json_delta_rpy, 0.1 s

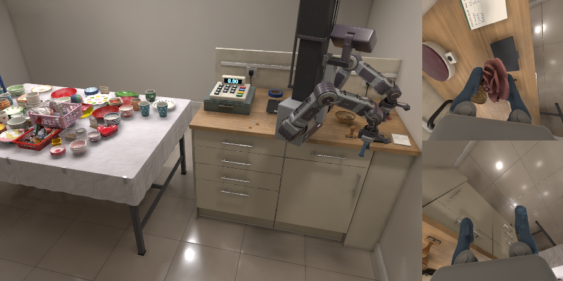R 363 -64 271, 0 0 -100, 0 -100 0, 72. L 351 321 298, -4 32 -95, -17 -93 -31, 33. Base. Camera 586 -1474 1084, -55 65 -52, 77 64 0

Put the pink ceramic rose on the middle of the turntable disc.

{"left": {"grip": 0.00}, "base": {"forward": 6.9, "left": 19.7, "turn_left": 2.5}}
